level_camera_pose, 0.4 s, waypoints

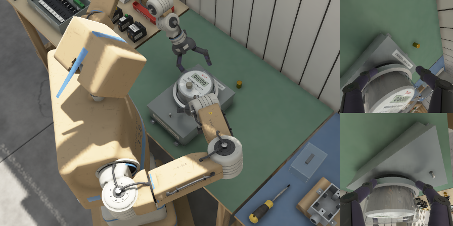R 11 1320 796, -8 86 50, -100 -6 -7, 85, tips 0 -51 146, 0 50 147. L 28 1300 980, 45 86 -24, 89 -44 7, 84, tips 0 51 146, 0 -50 147. Base. Camera 1439, -5 86 51, 100 6 0
R503830449492586550400494493085t500500500i500500500 L507825495545586476589456507084t500500500i500500500 B500500500

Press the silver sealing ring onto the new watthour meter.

R501833452490585551401494490072t500509500 L508828492546585474589455510072t500501500i500513500
